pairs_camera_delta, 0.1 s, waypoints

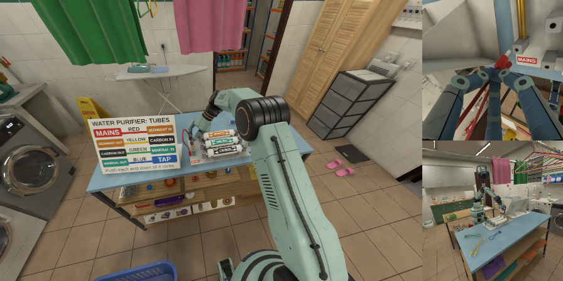R -104 -8 765, -56 71 43, 74 66 -12, 0, tips 0 -7 148, 4 2 146, -6 8 148. Base. Head -12 46. Camera 687, 0 -70 -72

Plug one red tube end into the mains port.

position x=+0 y=+0 z=+0 rotation rx=+0.0 ry=+0.6 rz=+0.5 thumb thumb_x=+0 thumb_y=+11 thumb_z=-5 index index_x=-9 index_y=-6 index_z=-5 middle middle_x=+10 middle_y=-10 middle_z=-7 | base forward=+0 left=+0 turn_left=+0.0 | head pan=+0.3 tilt=+0.0
